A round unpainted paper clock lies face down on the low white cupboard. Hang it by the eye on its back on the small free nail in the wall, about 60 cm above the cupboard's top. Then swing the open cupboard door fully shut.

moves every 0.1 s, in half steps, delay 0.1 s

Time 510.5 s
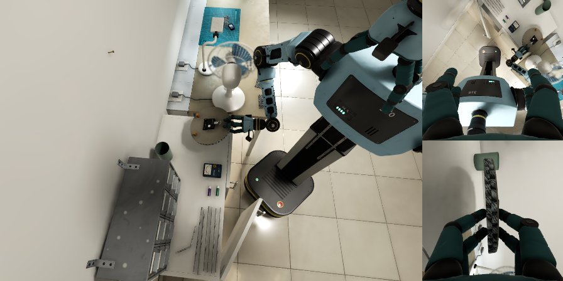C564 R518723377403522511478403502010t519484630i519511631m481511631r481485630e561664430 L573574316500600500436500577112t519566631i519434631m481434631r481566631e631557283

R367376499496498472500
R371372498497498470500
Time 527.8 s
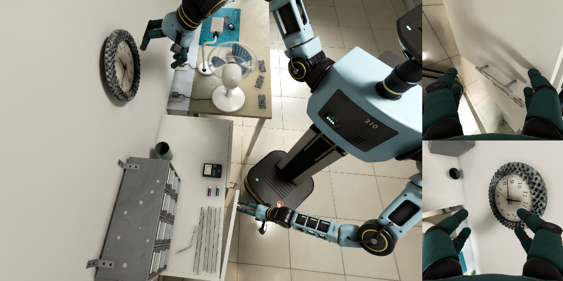C564 R466607371436577508423436507079t518452631i519548631m481548631r481452631e551586421 L548776280446582521423442529112t519566631i519434631m481434631r481566631e631679251

L453496507e447488534
L470496503e465492525
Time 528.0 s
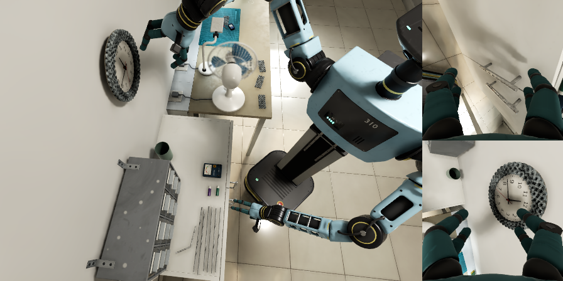C564 R466607371436577508423436507079t518452631i519548631m481548631r481452631e551586421 L542776282446582521423442529112t519566631i519434631m481434631r481566631e625678255

L485496501e480494514
Le485496511
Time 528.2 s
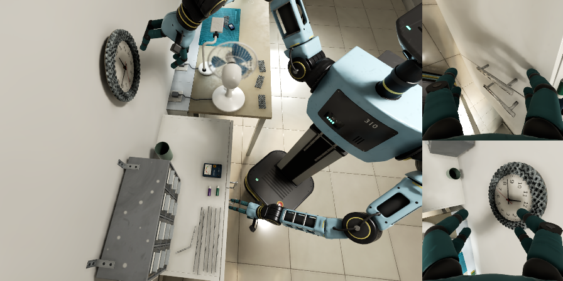C564 R467607371436577508424436507079t518452631i519548631m481548631r481452631e551586421 L540776282446582520424442529112t517563632i519434631m481434631r481566631e622677257

R496502499 Lt502506498
Lt502507498
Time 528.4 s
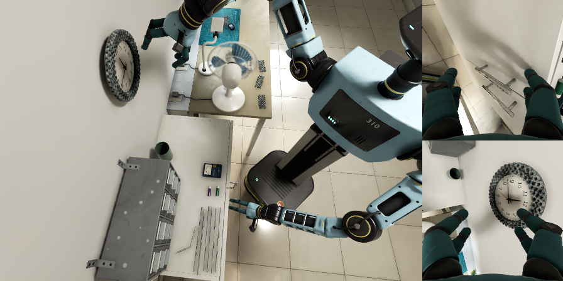C564 R467607371436577508424436507079t518452631i519548631m481548631r481452631e551586421 L539776282445581520424441529111t517561633i519434631m481434631r481566631e621677257

Lt503509497
L495500503499498496500t503510496
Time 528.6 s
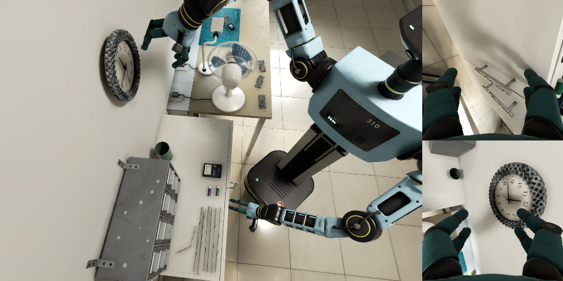C564 R467607371436577508424436507079t518452631i519548631m481548631r481452631e551586421 L539776282445581520425441529111t517561633i519434631m481434631r481566631e621677257

Lt503511496
Lt504512495
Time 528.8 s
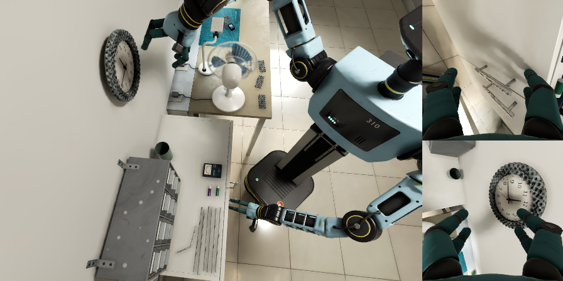C564 R467607371436577508424436507079t518452631i519548631m481548631r481452631e551586421 L539776282444580520425441529111t517561633i519434631m481434631r481566631e621677257

Lt504512495
L493498504t504513495
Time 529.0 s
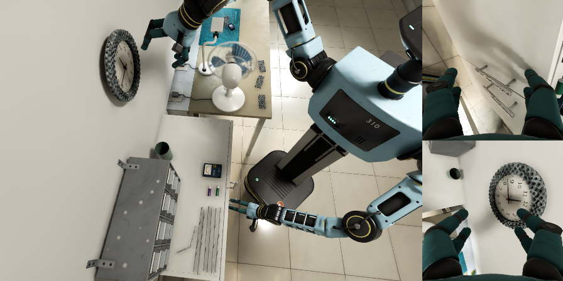C564 R467607371436577508424436507079t518452631i519548631m481548631r481452631e551586421 L539776282444581520425441529112t517562633i519434631m481434631r481566631e622678257

Lt504513494
Lt505514494
Lt505514493
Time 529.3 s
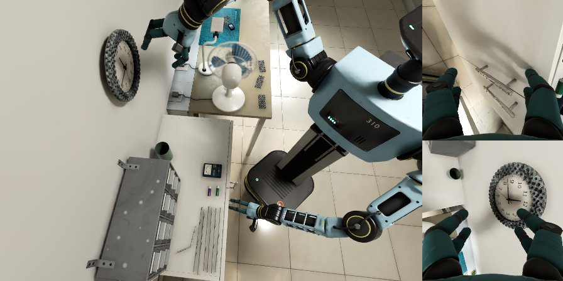C564 R467607371436577508424436507079t518452631i519548631m481548631r481452631e551586421 L539776282444581520425441530112t518562632i519434631m481434631r481566631e622678258

L498496501t504515493
L506492501t504515493
L521482499t504516493
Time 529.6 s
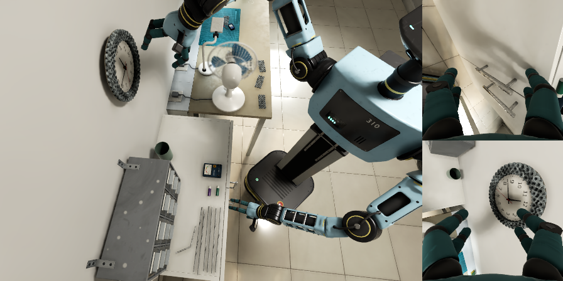C564 R467607371436577508424436507079t518452631i519548631m481548631r481452631e551586421 L540776282445581520425441530112t519563632i519434631m481434631r481566631e622678258

L536470496
L548450495t502513494
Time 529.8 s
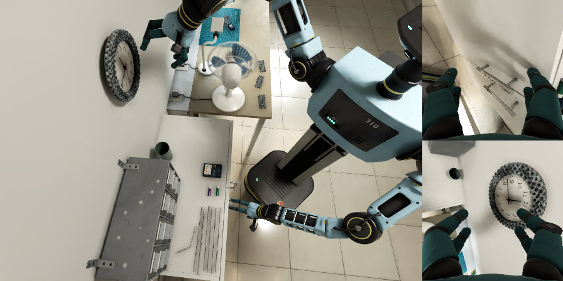C564 R466607371436577508423436507079t518452631i519548631m481548631r481452631e551586421 L540776282446582520424442529112t521567631i519434631m481434631r481566631e623678256

R508496502 L557432495t501505497
L557416495t497492504e568470432
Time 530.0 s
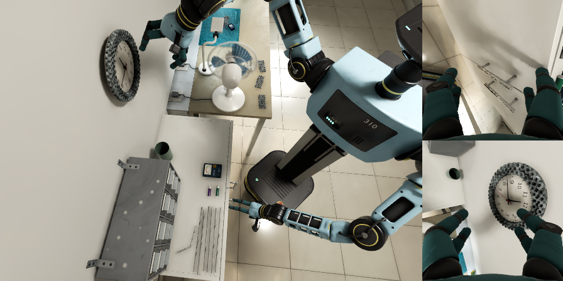C564 R466608371437577508423436507079t518452631i519548631m481548631r481452631e551586421 L543773282446582520423443529112t522577626i519434631m481434631r481566631e628678252

L550412496t496488506
L538424495
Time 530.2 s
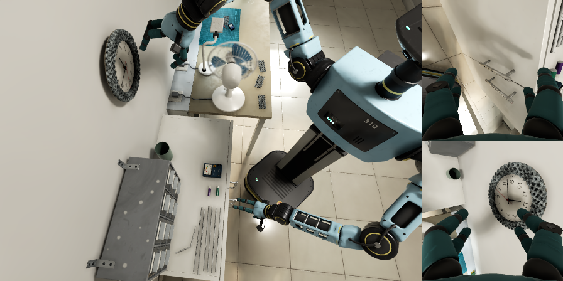C564 R466607371436577508424436507079t518452631i519548631m481548631r481452631e551586421 L549765282446582519423443529112t521574628i519434631m481434631r481566631e636675244

L528442496t498494502
L517464498
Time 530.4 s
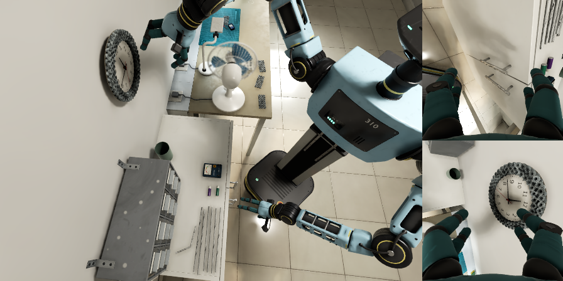C564 R467607371436577508424436507079t518452631i519548631m481548631r481452631e551586421 L551760281446582519423443529112t519569630i519434631m481434631r481566631e638674242

Lt500499500
hold
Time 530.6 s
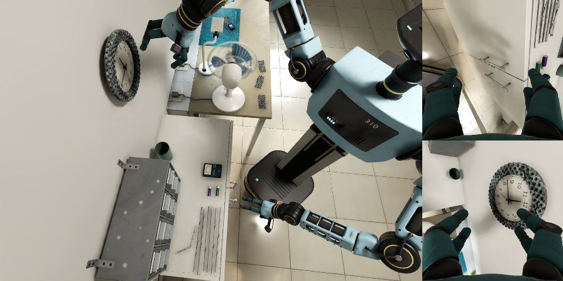C564 R466607371436577508423436507079t518452631i519548631m481548631r481452631e551586421 L553757281446582519423443529112t518566631i519434631m481434631r481566631e640672240

hold
L502498500
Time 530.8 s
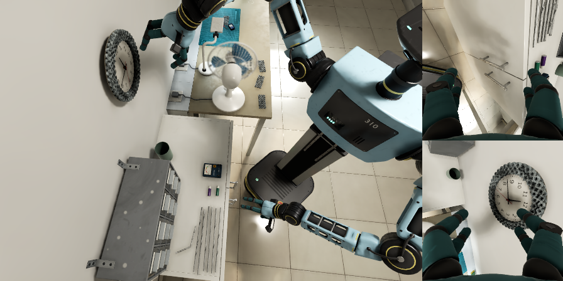C564 R466607371436577508423436507079t518452631i519548631m481548631r481452631e551586421 L553756281446582519423443529112t519566631i519434631m481434631r481566631e641672240

hold
hold
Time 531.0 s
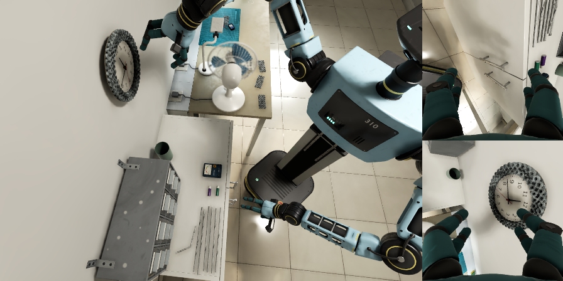C564 R466607371436577508423436507079t518452631i519548631m481548631r481452631e551586421 L553756281446582520423443529112t519566631i519434631m481434631r481566631e641672240

hold
L504498501
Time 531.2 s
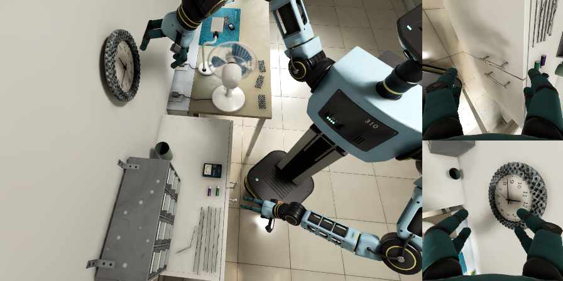C564 R466607371436577508423436507079t518452631i519548631m481548631r481452631e551586421 L553756281446582520423443529112t519566631i519434631m481434631r481566631e641672240

hold
hold
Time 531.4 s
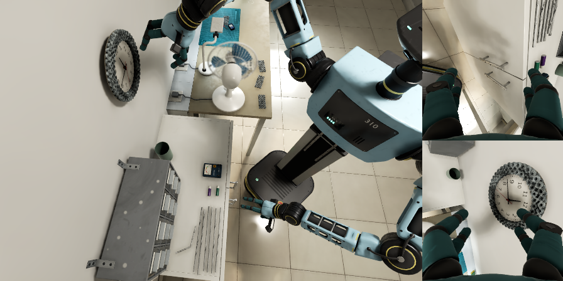C564 R466607371436577508423436507079t518452631i519548631m481548631r481452631e551586421 L553756281446582520423443529112t519566631i519434631m481434631r481566631e641672240

hold
hold
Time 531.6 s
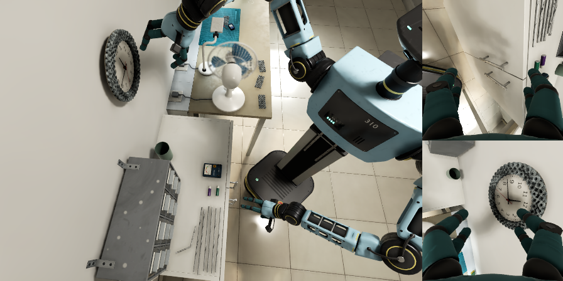C564 R466607371436577508423436507079t518452631i519548631m481548631r481452631e551586421 L553756281446582520423443529112t519566631i519434631m481434631r481566631e641672240

done
